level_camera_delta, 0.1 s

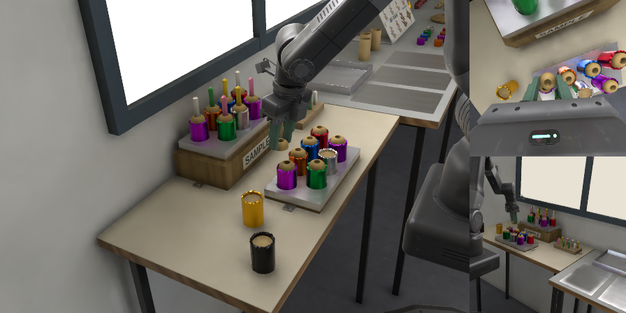R 71 480 885, -14 98 14, 74 1 68, 34. Base. Camera 607, -3 50 86, 100 7 0

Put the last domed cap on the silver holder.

R555503510500504499492 B500500500
